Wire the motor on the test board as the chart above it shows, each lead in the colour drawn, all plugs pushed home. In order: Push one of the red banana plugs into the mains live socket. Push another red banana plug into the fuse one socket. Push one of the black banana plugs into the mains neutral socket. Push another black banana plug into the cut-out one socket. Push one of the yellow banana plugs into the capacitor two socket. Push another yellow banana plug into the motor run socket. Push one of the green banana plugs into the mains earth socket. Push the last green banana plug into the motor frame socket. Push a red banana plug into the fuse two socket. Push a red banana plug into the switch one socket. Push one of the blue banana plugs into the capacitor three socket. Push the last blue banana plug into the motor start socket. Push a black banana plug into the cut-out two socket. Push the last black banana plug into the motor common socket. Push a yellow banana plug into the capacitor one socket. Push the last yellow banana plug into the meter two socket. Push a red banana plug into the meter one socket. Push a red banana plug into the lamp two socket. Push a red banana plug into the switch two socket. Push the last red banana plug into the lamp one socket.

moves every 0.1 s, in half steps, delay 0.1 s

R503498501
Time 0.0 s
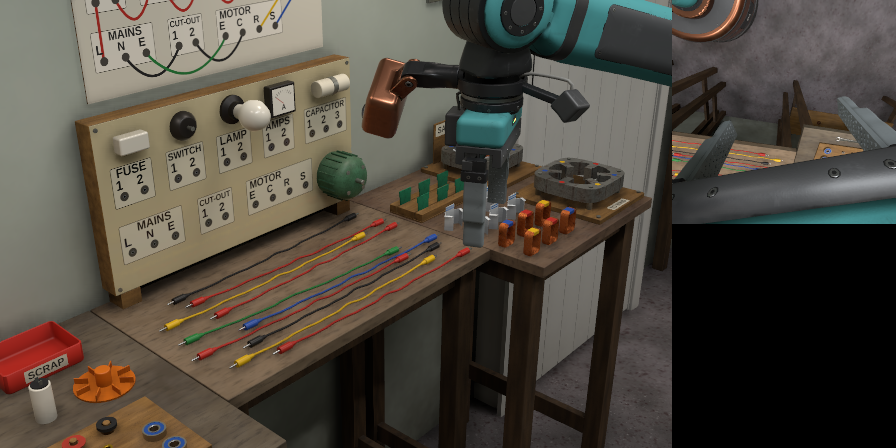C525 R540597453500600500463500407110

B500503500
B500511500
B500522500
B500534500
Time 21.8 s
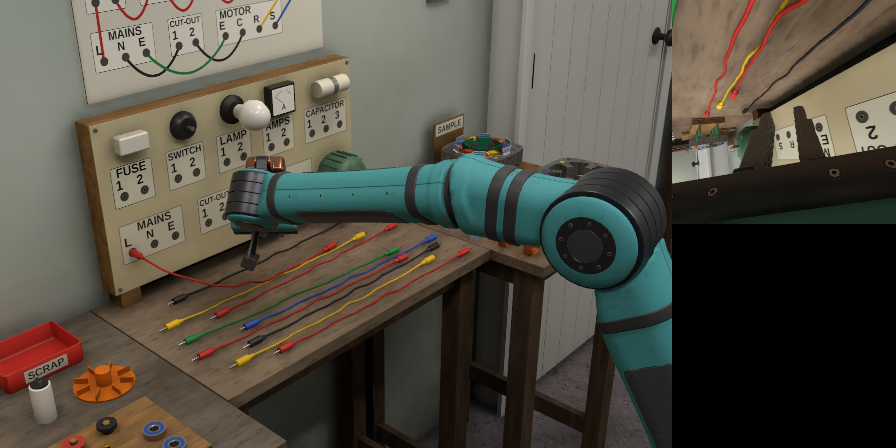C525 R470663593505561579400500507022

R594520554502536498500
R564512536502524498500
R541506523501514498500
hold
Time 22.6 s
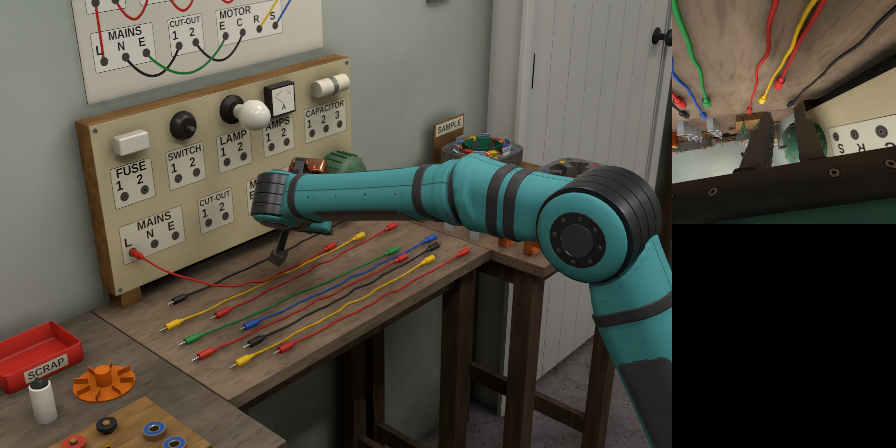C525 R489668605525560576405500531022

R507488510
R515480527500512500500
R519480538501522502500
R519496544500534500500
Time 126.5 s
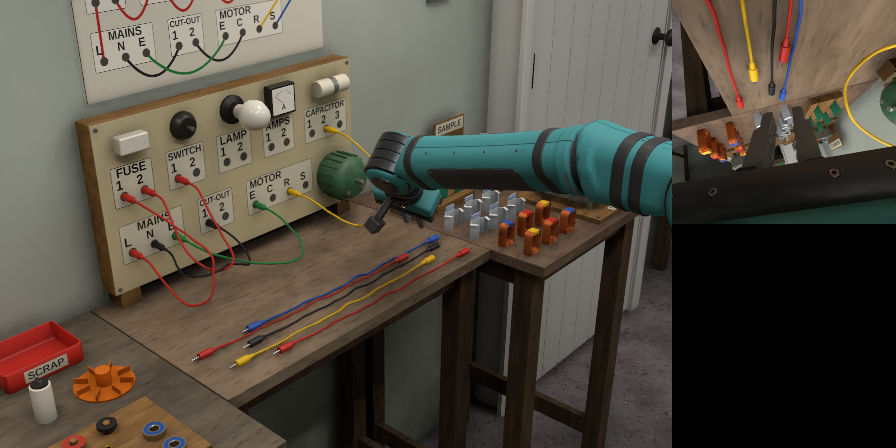C525 R535662600525572565414485549019

R522544594509528464500
R515530565507520474500
R508516539504512485500
R504504515
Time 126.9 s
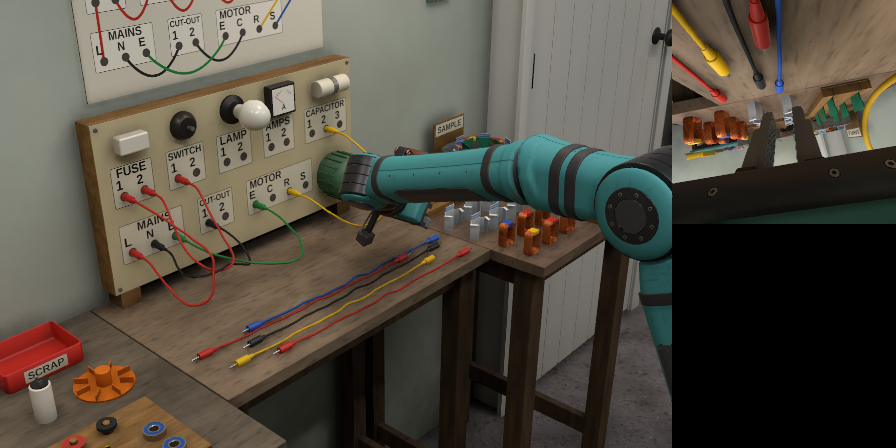C525 R539670616549561562422499562019

hold
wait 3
R502498499
R500498500
hold
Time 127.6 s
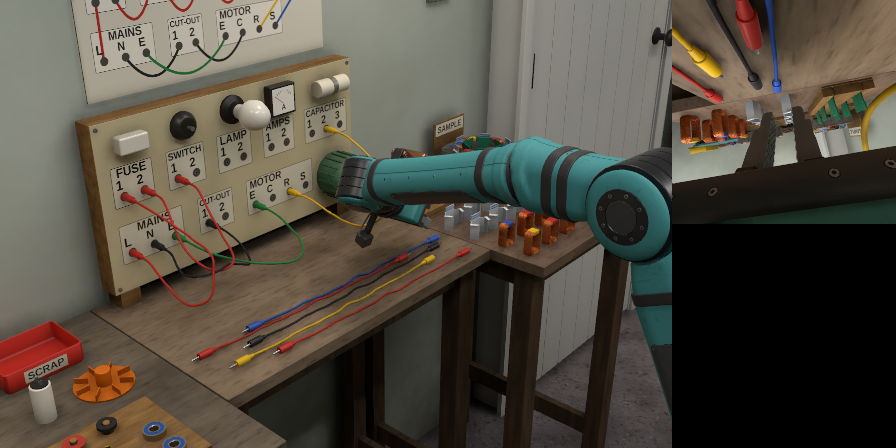C525 R539670616550560562422500563019

hold
hold
hold
R504500499503500503497
R511504504505498506500
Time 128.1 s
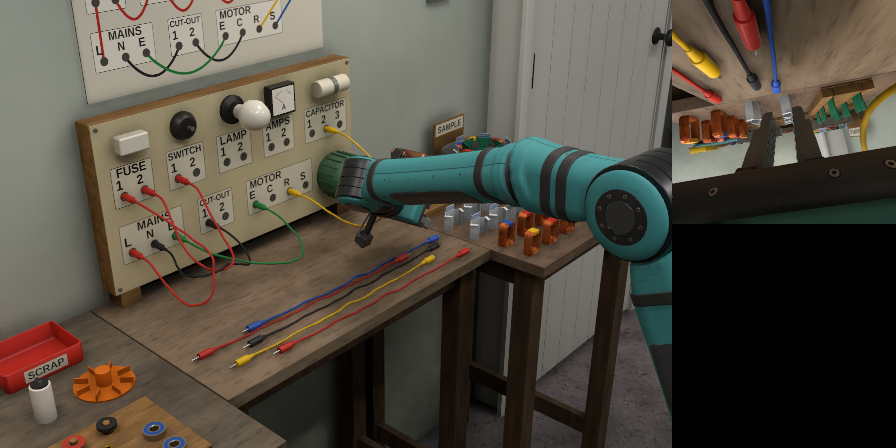C525 R539670617550560562422500563019

R529514520508496509500
R544524536509498511500
R543530535502510503500
R526532520496522495500
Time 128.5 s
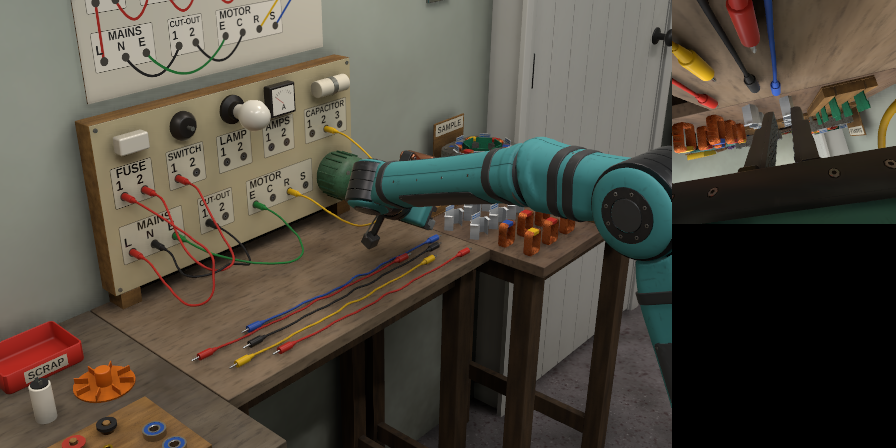C525 R543673620547560565421494562016

R507534505492526491500
R499536496494524490500
R500528494
R501516496497508497500
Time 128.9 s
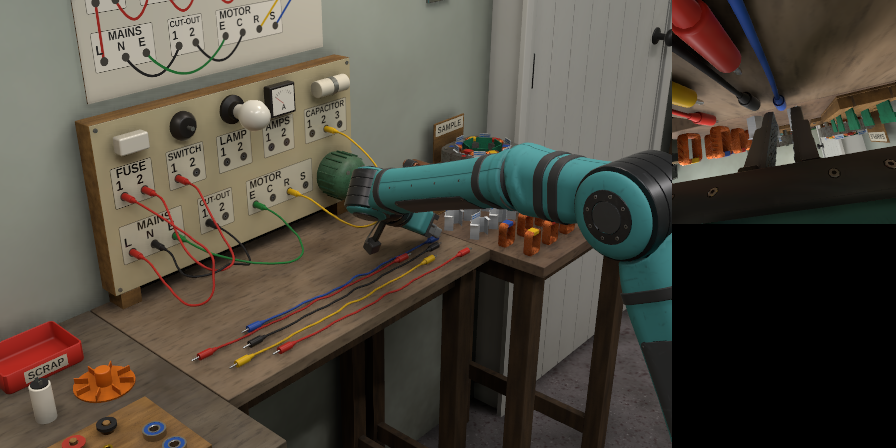C525 R545680622557560556431499572016

R503506497
hold
hold
R501498499500500500484
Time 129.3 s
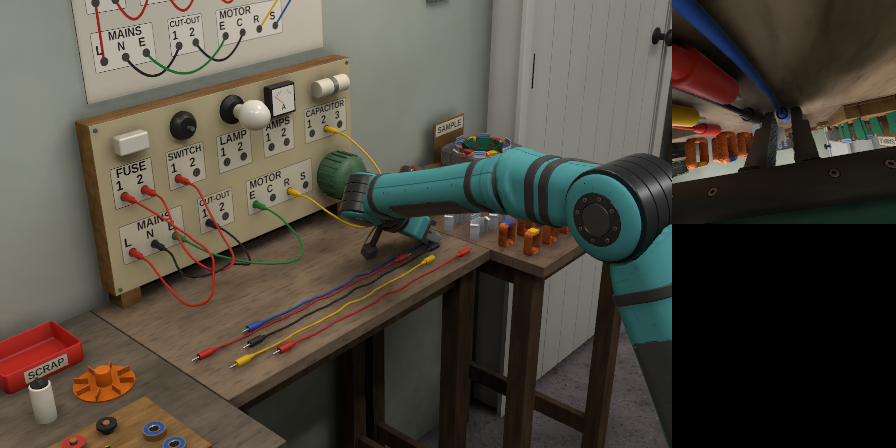C525 R546682622559560554432500574016

hold
hold
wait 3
R501488499501498501500
R503478497501494501500
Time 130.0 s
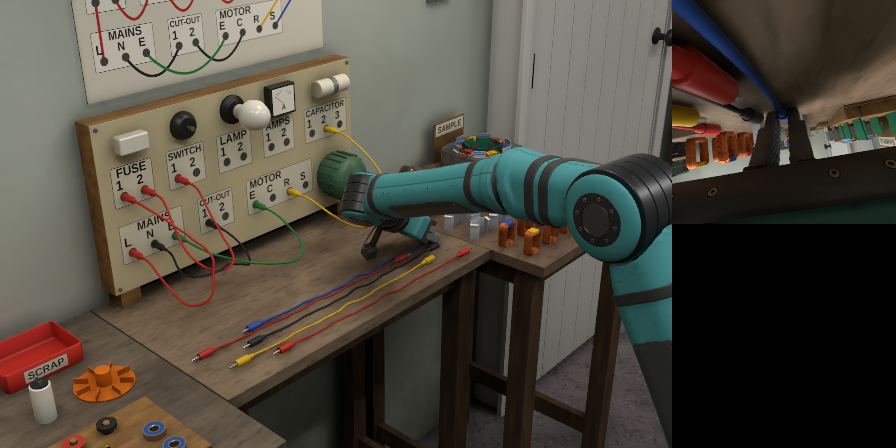C525 R546682622559560554432501574010

R508456497502480504500
R513440495500464508500
R518432498500448514500
R517432504500438518500
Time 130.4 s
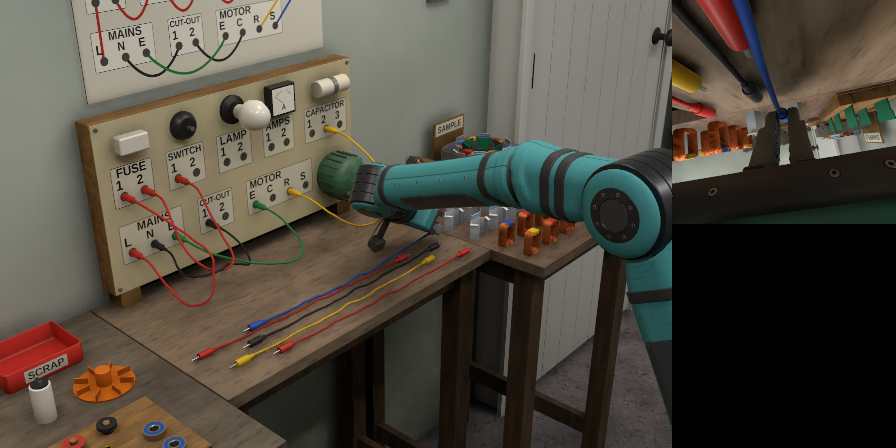C525 R547675622550562561423498564010

R511436511499434521500
R504434521498434523500
R493426535497438524500
R482418548497444525500
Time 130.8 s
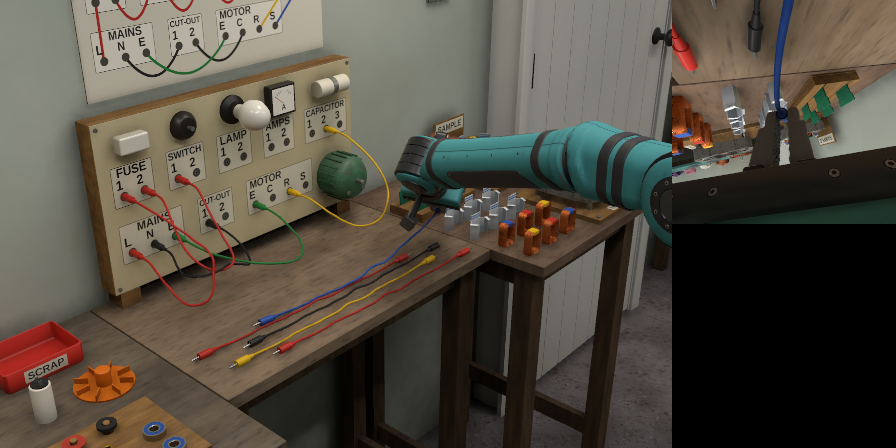C525 R549665625517567573406489532010

R471408563497450524500
R460404570495454526500
R446402576495456525500
R436402575496454526500
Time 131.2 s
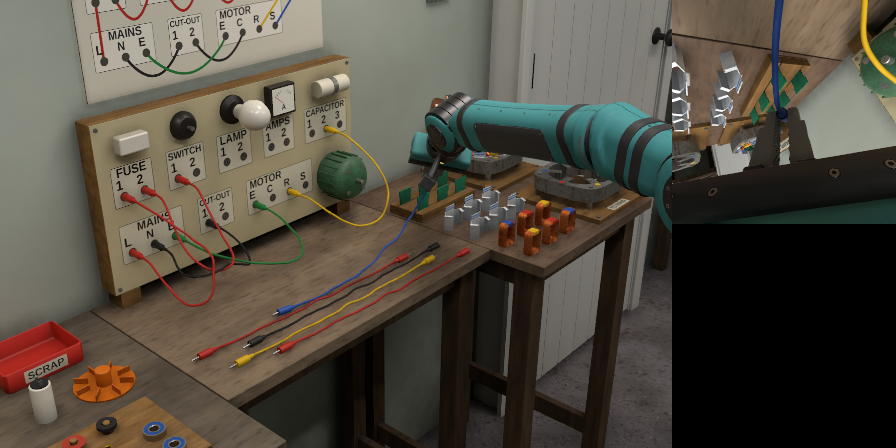C525 R543650635486569571403476505010

R425412569498452526500
R419422559501448528500
R417440543503444527500
R413456528505440525500
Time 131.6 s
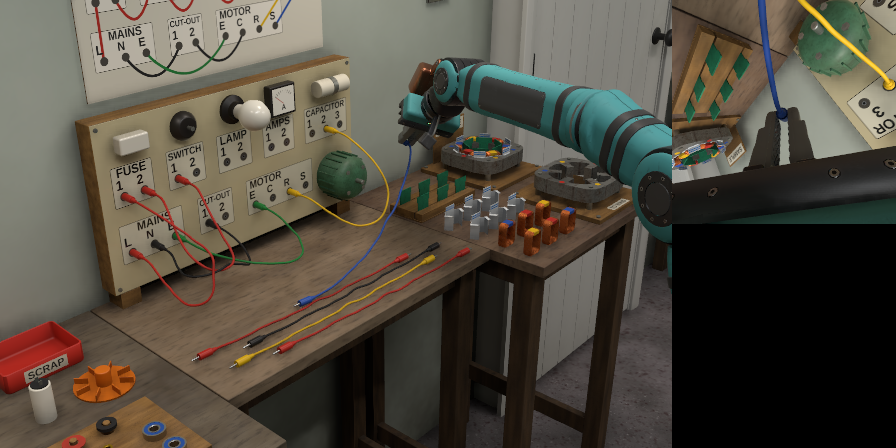C525 R530635648454566560411461475010

R410472518508438525500
R407480514508438524500
R411490518507446521500
R421494520504458517500
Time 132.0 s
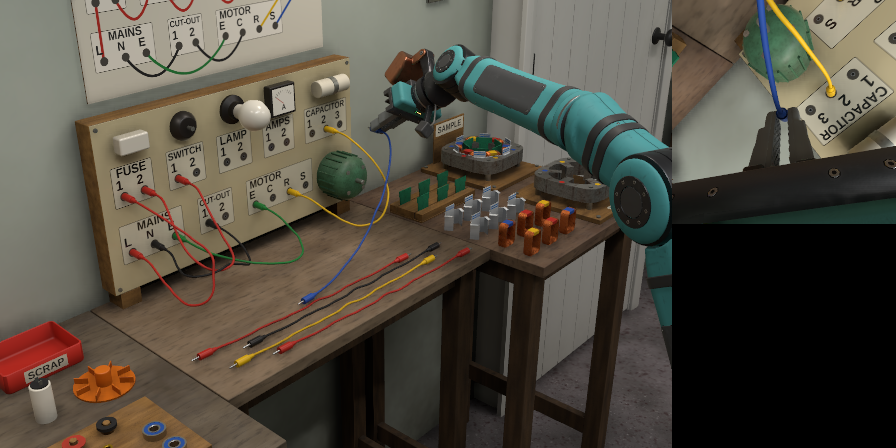C525 R516632651431557545428453449010

R444498520
R467498513500488506500
hold
hold
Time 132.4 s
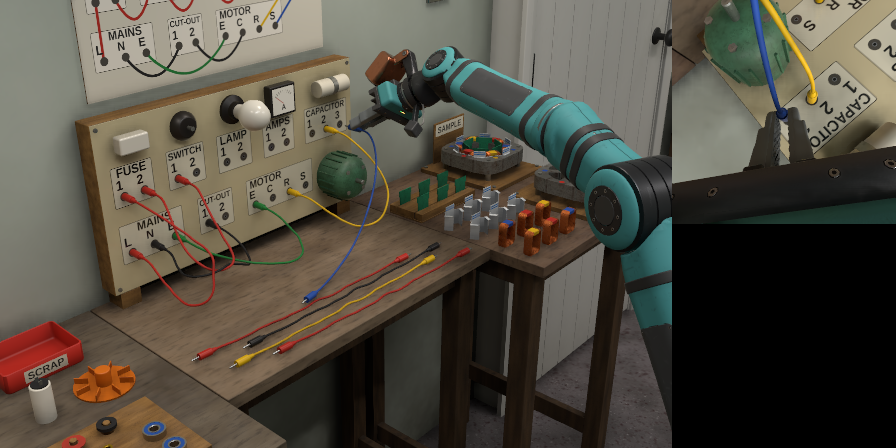C525 R507632654422553535439450439010

R500496497
hold
hold
hold
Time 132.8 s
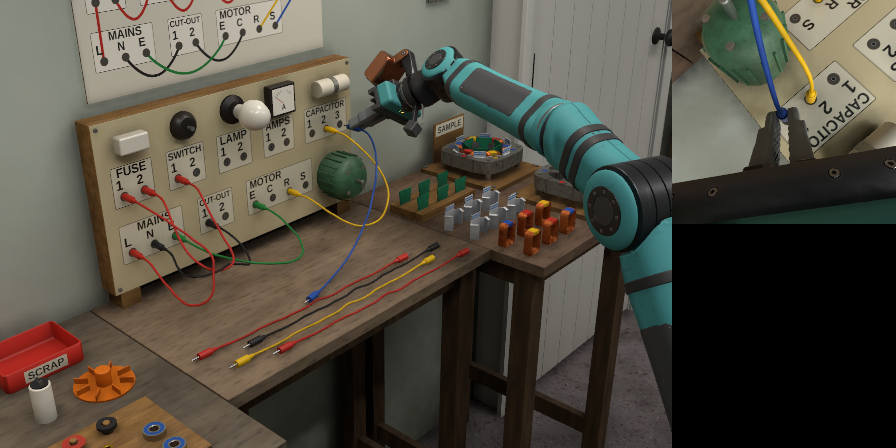C525 R507632654422552535439450438010

hold
R499496499
R496496501
R493496504
R491496506
R493496507
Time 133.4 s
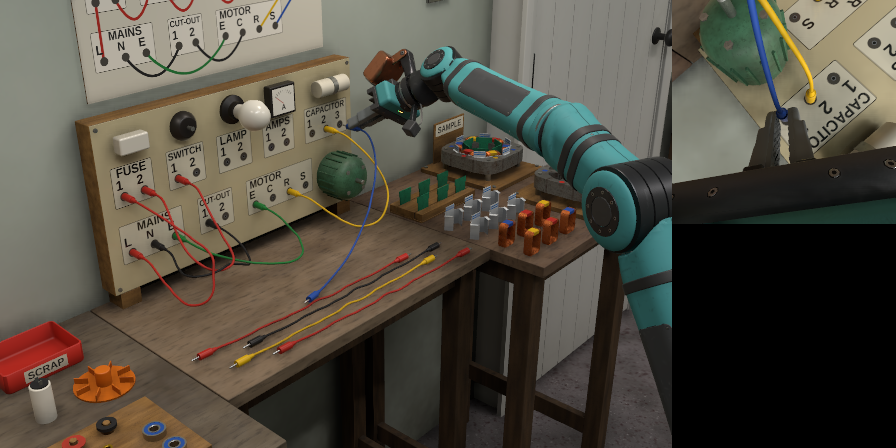C525 R506632655422552534439450438010

R493498507
R493498507
R491496506
R491494506
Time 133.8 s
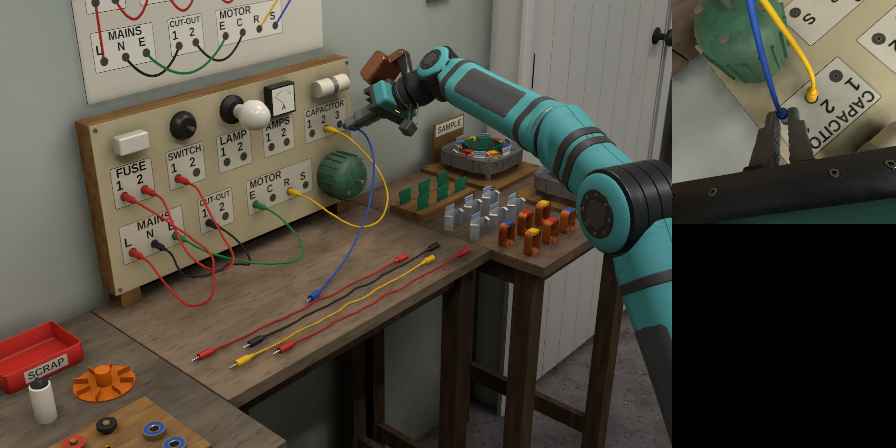C525 R505632656422553534439450438010

R490496507
R490498507501502501500
R489498508503502503500
R489498508
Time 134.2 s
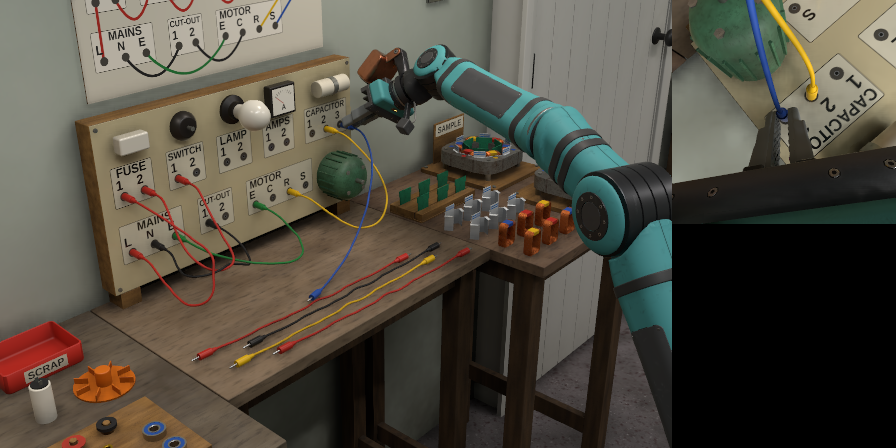C525 R503632658422553535439450439010

R487498510503502503500
R486498511
R484498513
hold
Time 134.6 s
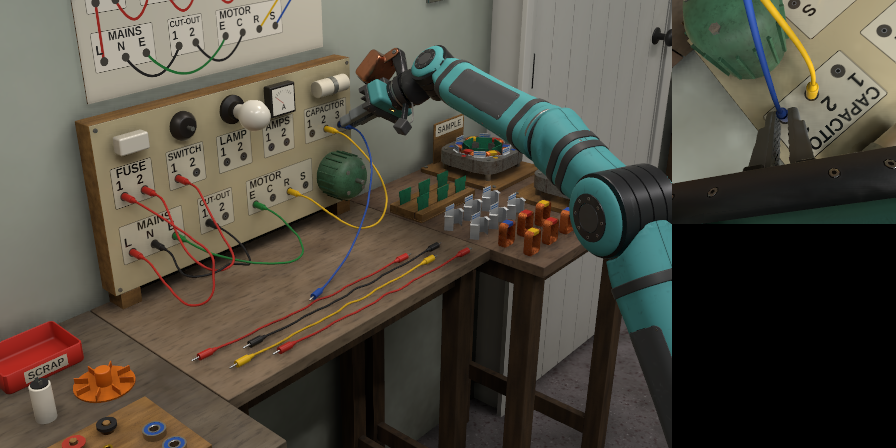C525 R502632659422552535439450439010

hold
hold
R494498503503502503500
R500498500501500501500
R501496499
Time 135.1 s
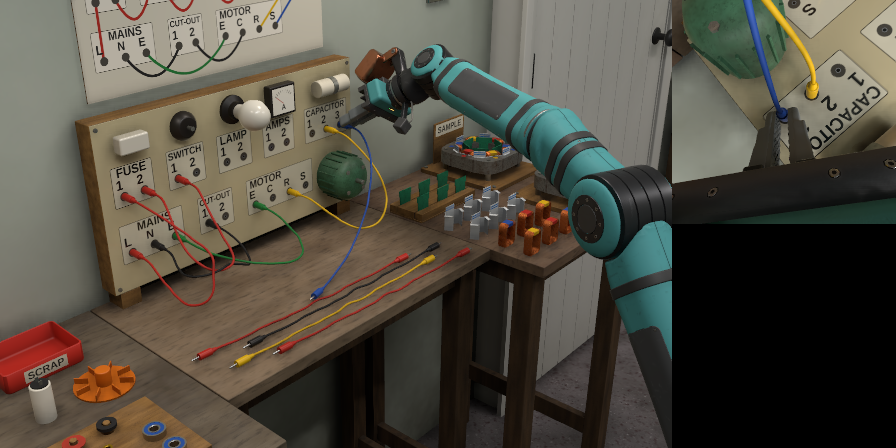C525 R502632659422553534439450438010

R500496497501500501510
R500496497501500501509
hold
hold
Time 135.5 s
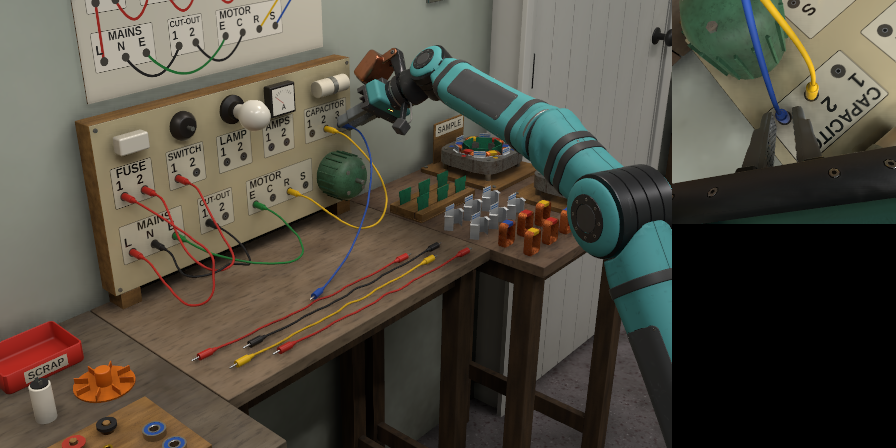C525 R502632659422552534439450438019

R503494497
hold
hold
hold
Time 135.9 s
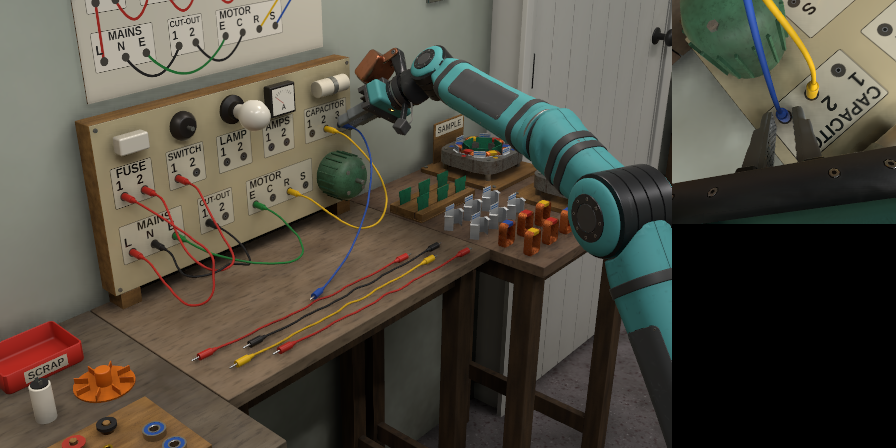C525 R502632659422552535439450438019

hold
hold
hold
R503494494
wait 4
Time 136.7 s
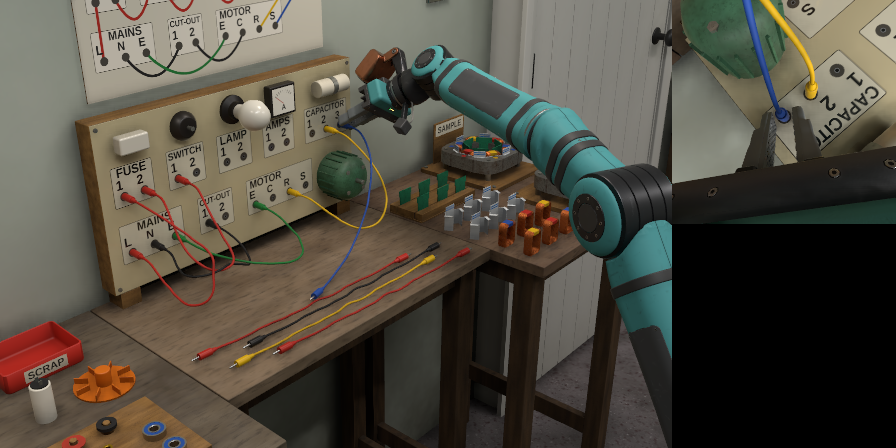C525 R502632659422552535439450438019

R507494496
R513488490
R530474476503494500500
R546460458504488499500
R559450432510474499500
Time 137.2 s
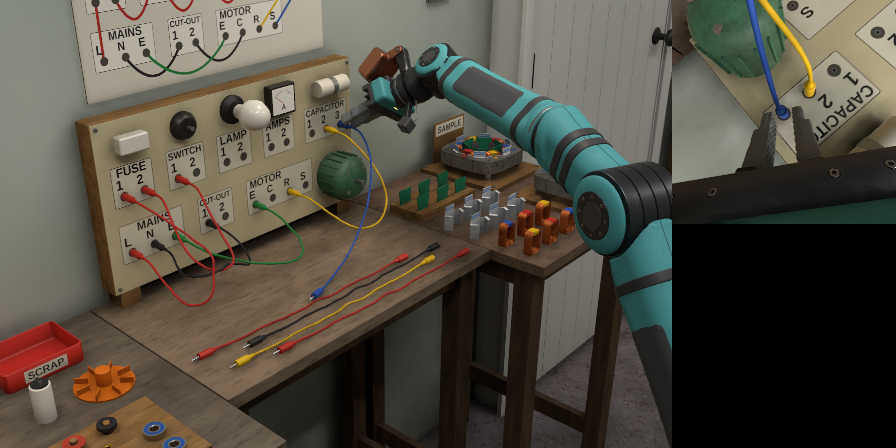C525 R505630657421552534440450437019

R562448408514462498500
R554456391517452496500
R539468379521446494500
R523486372520444494500
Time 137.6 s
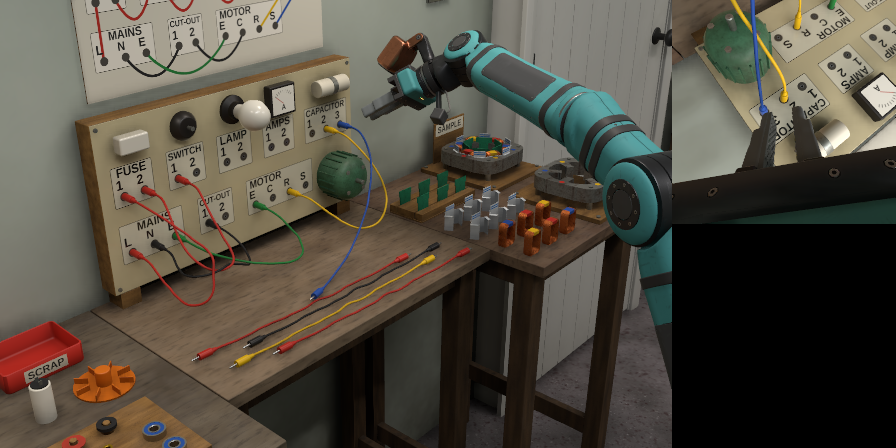C525 R515622642416551521455457422019

R511500366521444493500
R500514361521444493500
R492524360522444495503
R485536360519446495500
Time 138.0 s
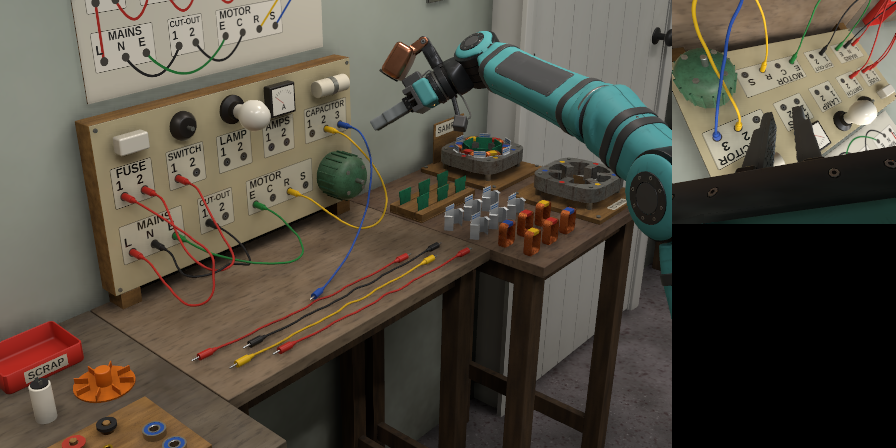C525 R516623620415552500481470406020

R478544362519446495500
R473550366520446496500
R469558370520446496500
R467566377520446497500
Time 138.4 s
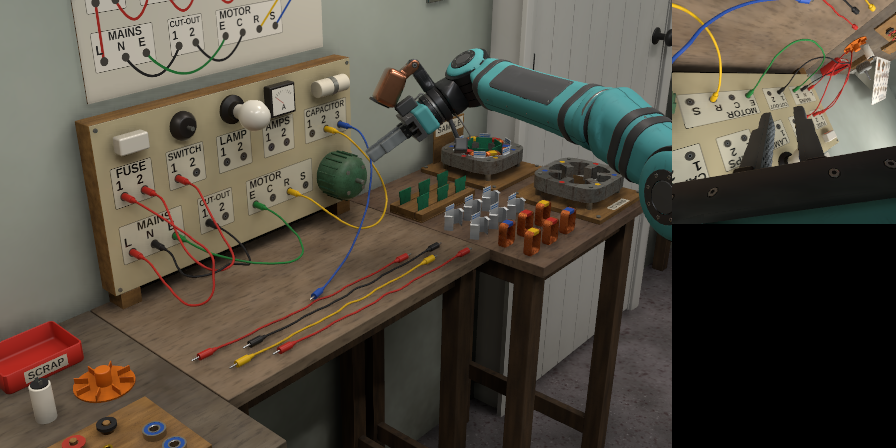C525 R513630597419555481511482402022

R464574386520444499500
R463582401518442502500
R464590422516440503500
R462602450512440503500
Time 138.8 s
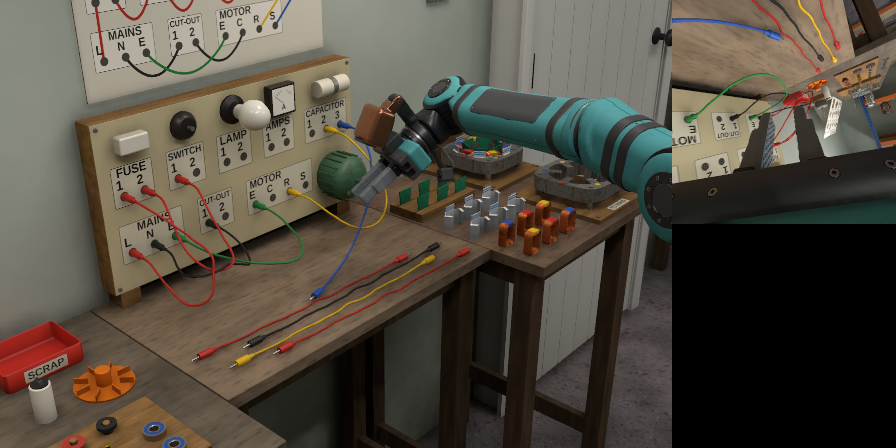C525 R507643579428559463541493409022

R464606475510442503500
R468604499506448501500
R474590511503458502500
R484562512502472501500
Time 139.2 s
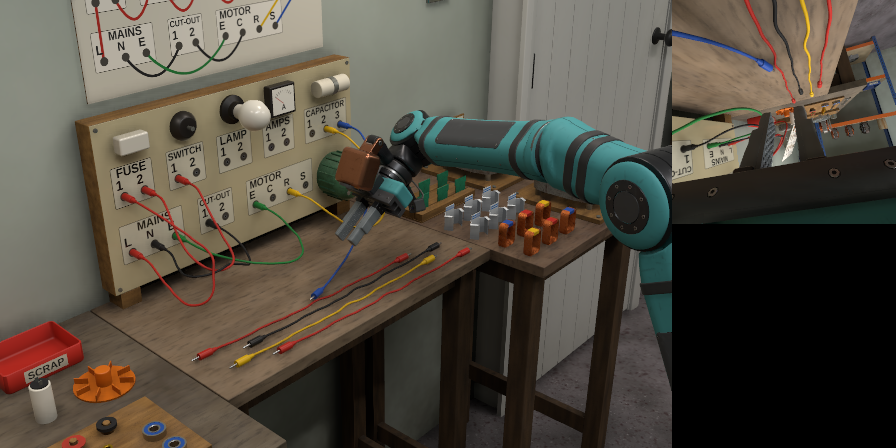C525 R501661575442560445568499427022

R490536507501484501500
hold
R500502500500496500500
R500498500
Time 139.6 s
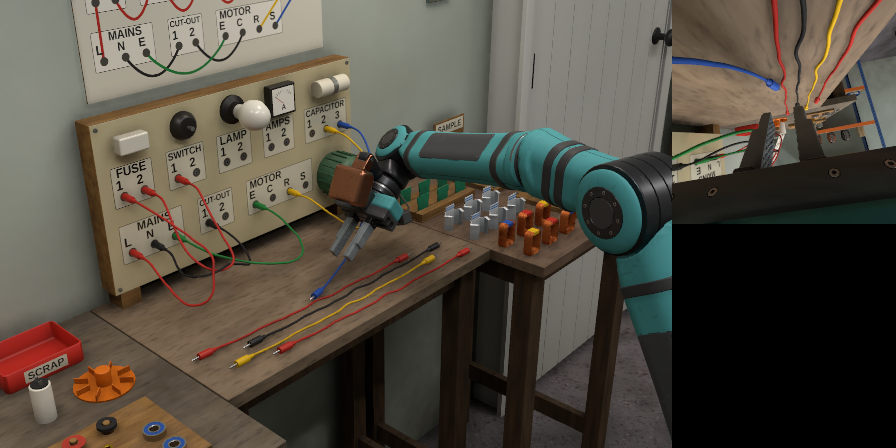C525 R499668577448560440575500434022

hold
hold
R501498489503502500495
R503504476506502500500
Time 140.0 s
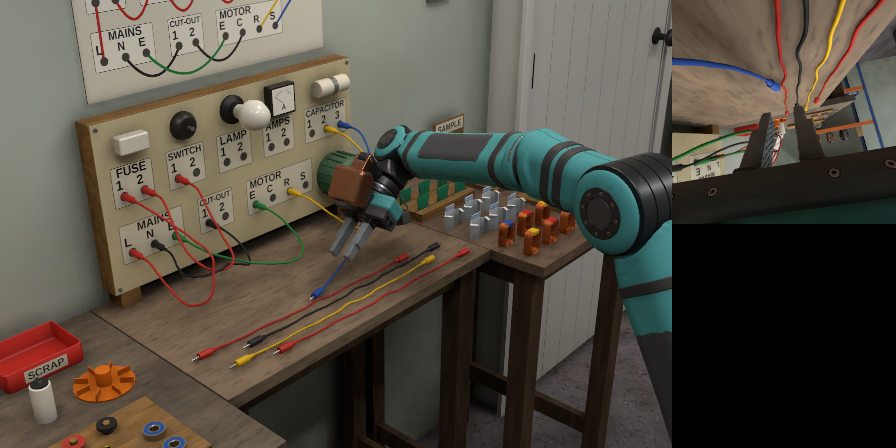C525 R499668577448560439576500435022

R501516446510504502500
R498526422513504502500
R490528419511502504500
R480524438504498504500
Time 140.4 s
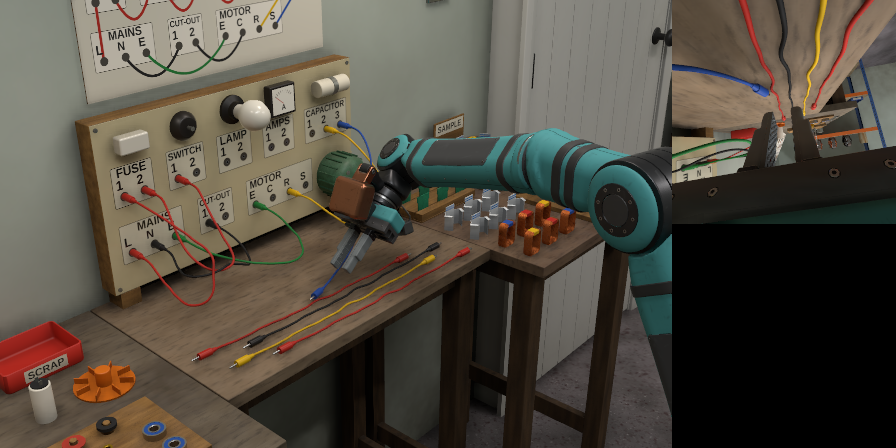C525 R498671568446563444574504433017

R460518482493490504500
R446514521483480502500
R451514538485472497500
R465518533492470496500
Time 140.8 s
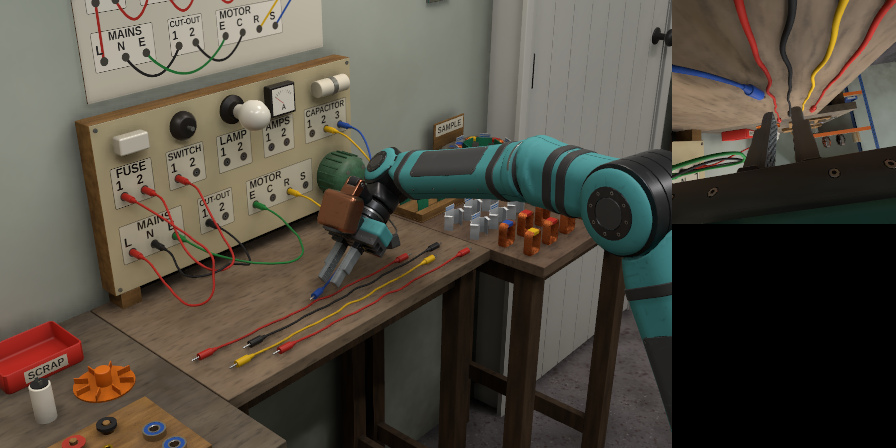C525 R492675566449559438579503438017

R484522519499474496500
R496526508503482498500
R501524502503490498500
R502516499
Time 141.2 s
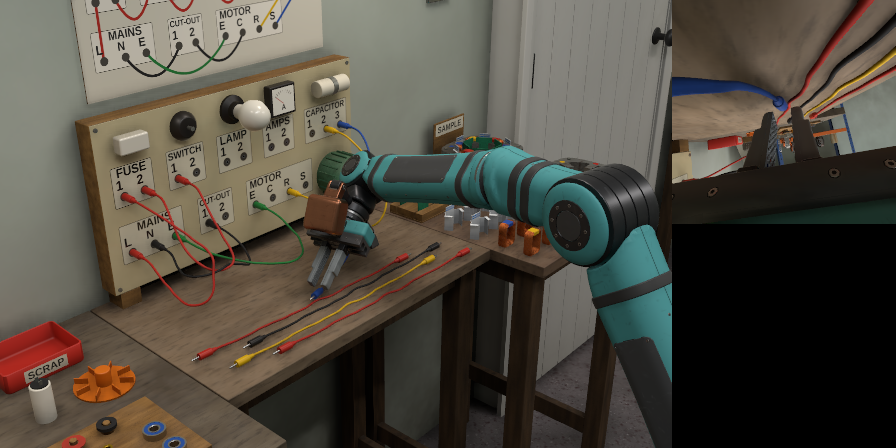C525 R488679569460560430587500450017

hold
hold
hold
R501498497500500500483
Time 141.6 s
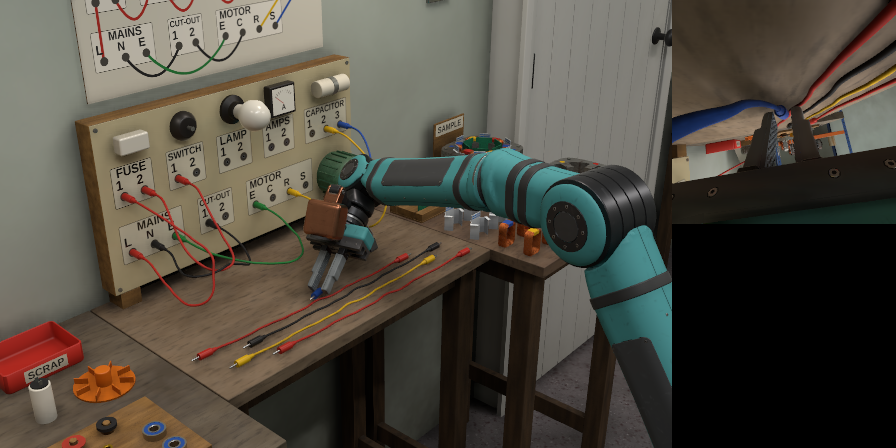C525 R488681569461560430587500451017

hold
hold
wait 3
R501490497502502499500
R503482496503506501500
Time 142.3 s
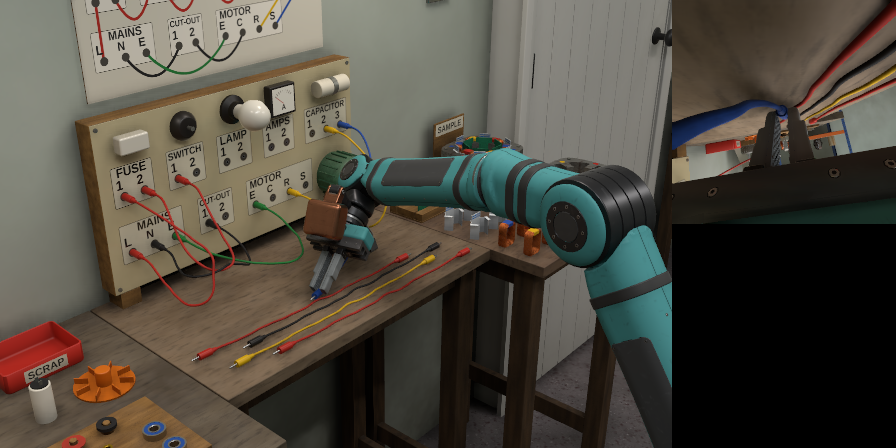C525 R488681569461560430587500451010

R510464490507520501500
R518450483512534500500
R525444475516550500500
R530448472520560498500
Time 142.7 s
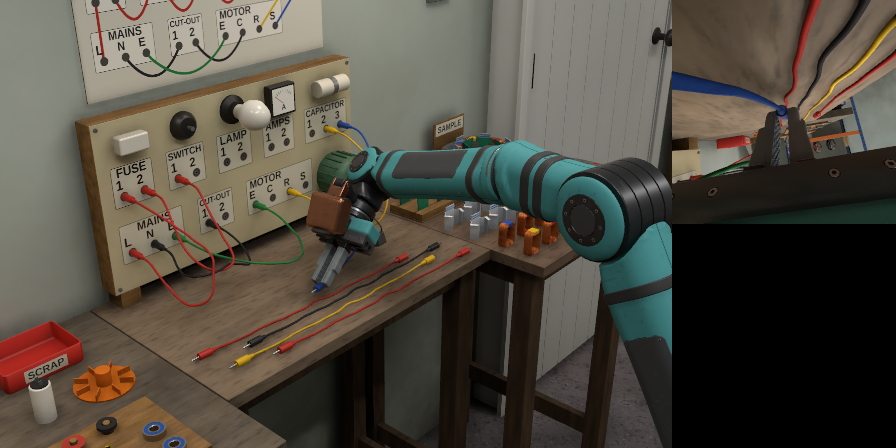C525 R490674567450564441578503437010

R533458474522566495500
R536462477523568495500
R535466480522568493500
R539468483520568492500
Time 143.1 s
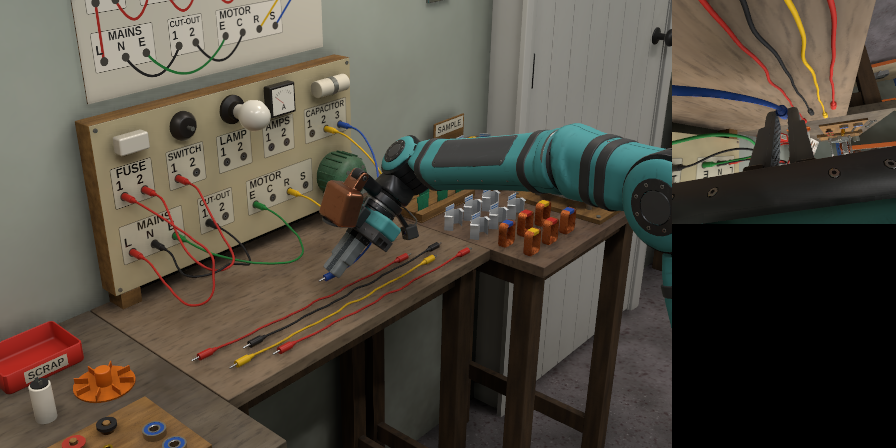C525 R496668564435571472549510413010

R543470489518568492500
R546470499519568491500
R551470511520568492500
R554468522518568492500
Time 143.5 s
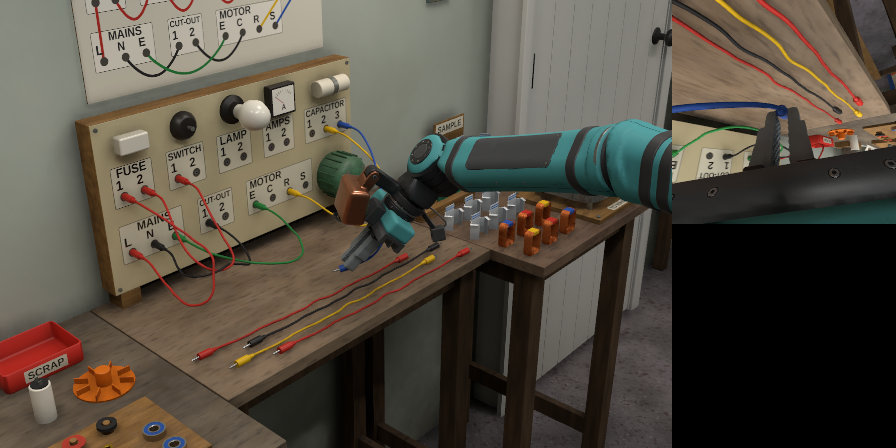C525 R502664563434575501517517403010

R562468540519568496500
R566468560518566498500
R570468581520564505500
R567470598522562508500
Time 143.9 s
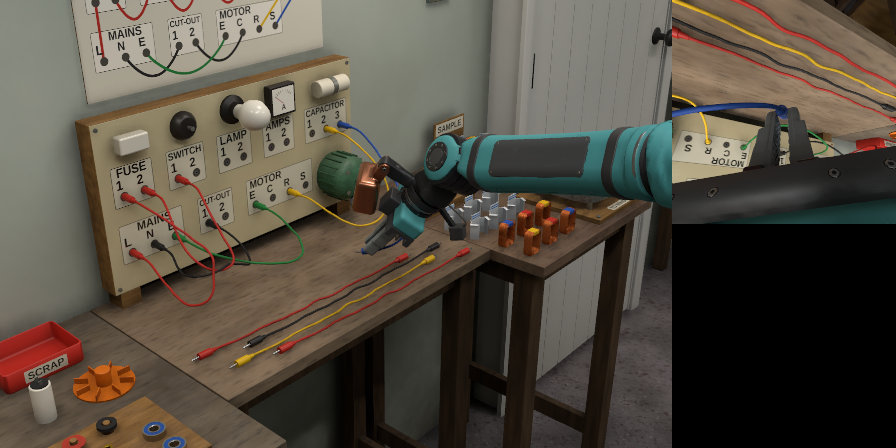C525 R513659570442574533479526406010

R561476610523560515500
R549482612522556519500
R535490603520548519500
R525494586518536517500
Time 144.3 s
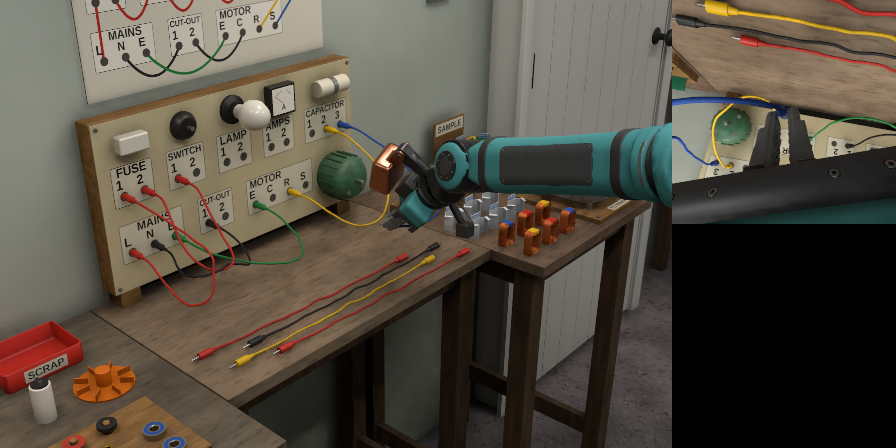C525 R522656588452564560447533422010

R514496559513524510500
R508496535508514506500
hold
R501496504
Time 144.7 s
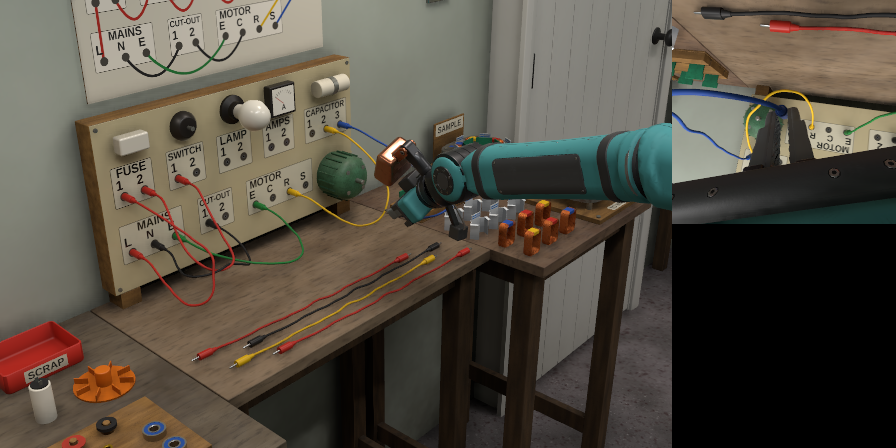C525 R525656598458557570434534433010

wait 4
R501498499
hold
hold
R496494504
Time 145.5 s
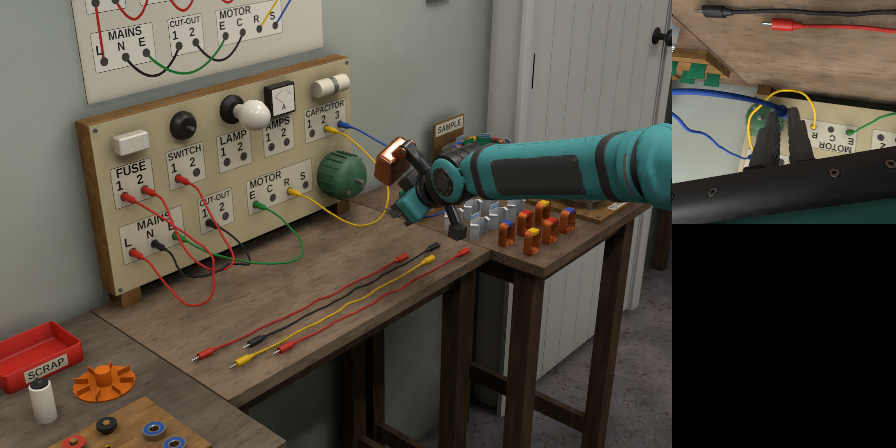C525 R525656599458557571434534433010

R486492514
R459490538
R435488562
R416490580
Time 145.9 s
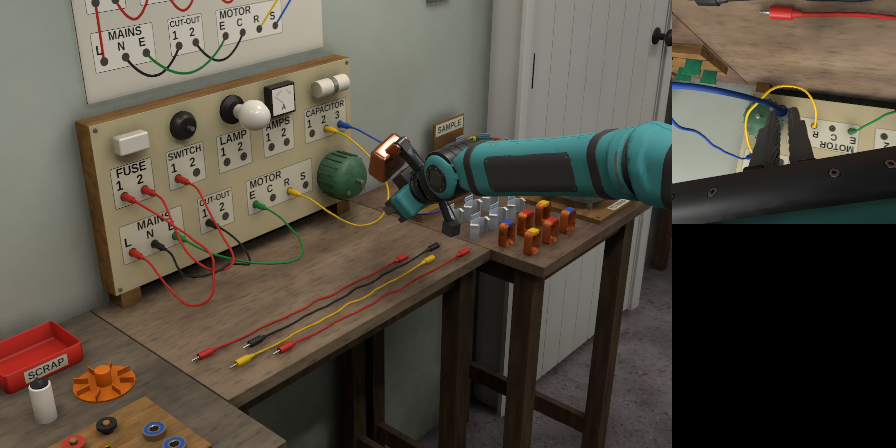C525 R519655604458557571434534433010

R410494588
R412500587
R416504583
R417510579
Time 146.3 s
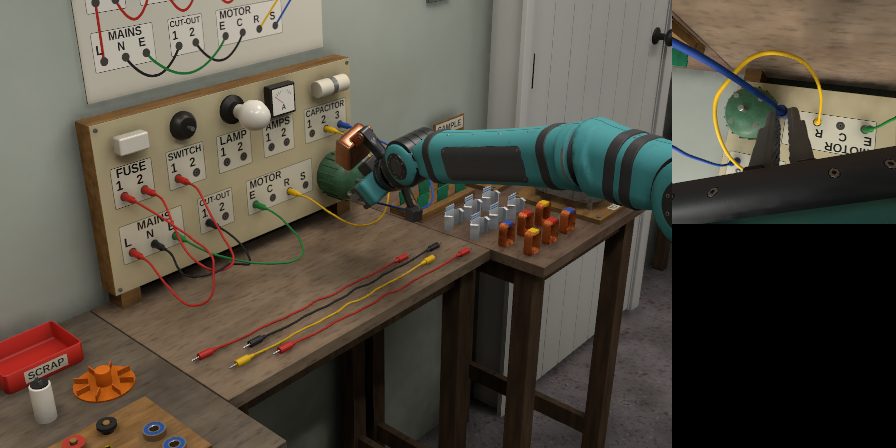C525 R506655618458557571434534433010

R422514574
R430512569
R442508558
R460500539
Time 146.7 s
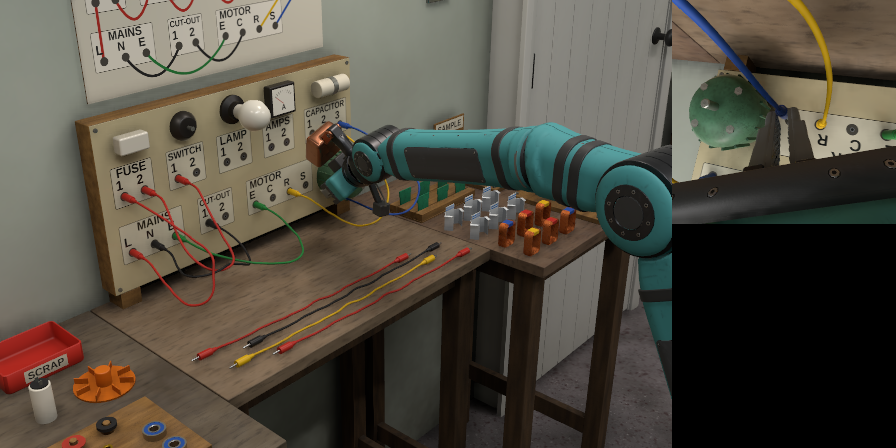C525 R492658631458557571434534433010

R476498521
hold
hold
hold
